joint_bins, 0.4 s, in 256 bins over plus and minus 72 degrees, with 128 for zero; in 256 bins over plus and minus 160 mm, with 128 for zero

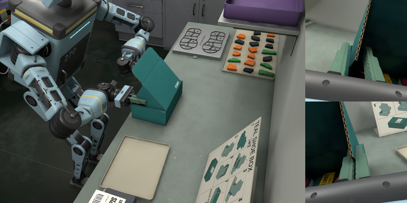R joints 80 32 -104 119 -43 -97 102, 501 -110 914, 100 -3 3, -3 -100 -2, 2. L joints 81 35 -104 122 -43 -94 102, 503 118 924, 100 -1 3, -1 -100 1, 26. Torso joints 428. Base. Camera 904 -1005 1751, -28 70 -65, 94 35 -3

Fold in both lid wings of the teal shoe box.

128 128 128 128 128 128 128 0 126 138 120 145 121 121 124 61 129 128 128 128
